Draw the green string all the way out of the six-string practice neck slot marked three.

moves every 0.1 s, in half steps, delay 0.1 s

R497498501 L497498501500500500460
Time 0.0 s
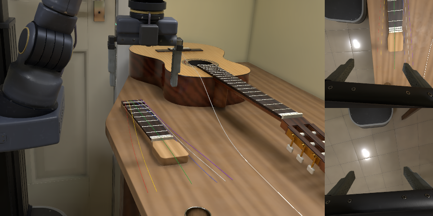C521 R408548397500600500598500518110e342487440 L492562434500600500598500518110e456481500

L506506500500498500460
L518520498500496500460
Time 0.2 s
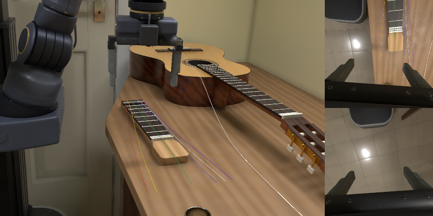C521 R407548397500600500598500518110e342487440 L492563434500600500598500518110e456481500

L531538496500492500500
L542554494498490499460
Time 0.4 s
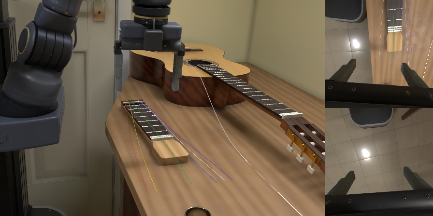C521 R407548397500600500598500518110e342487440 L495566434500600500598500520095e457482498

L545562492499488497460
L543568492501488498460
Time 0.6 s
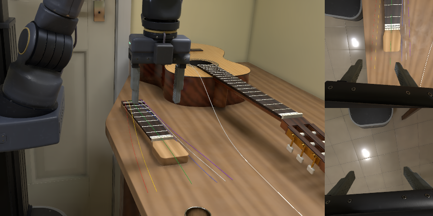C521 R408548397500600500598500518110e342487440 L500572433500600500597500524066e459483495

L534568493500488500472
L532572494498486499500
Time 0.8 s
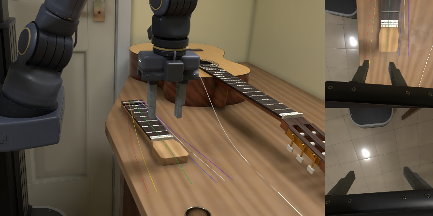C521 R408548397500600500598500518110e342487440 L505580432500600501596500529037e463485490

L525562496498488499500
L515544499
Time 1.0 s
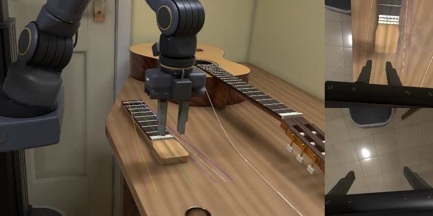C521 R408548397500600500598500518110e342487440 L508588431500600500594500534031e466487485

L508526501501496498500
L500508500
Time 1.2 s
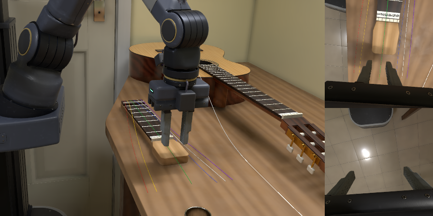C521 R408548397500600500598500518110e342487440 L510592431499600500594501535031e469489482

hold
L497498501
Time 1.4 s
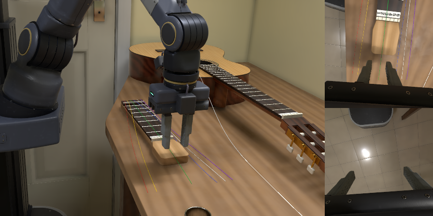C521 R408548397500600500598500518110e342487440 L510593431500600500593500536031e469490481

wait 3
L497496503
hold
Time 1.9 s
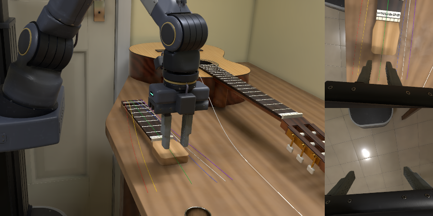C521 R408548397500600500598500518110e342487440 L510593431500600500593500536031e469490481

L497496501
hold
hold
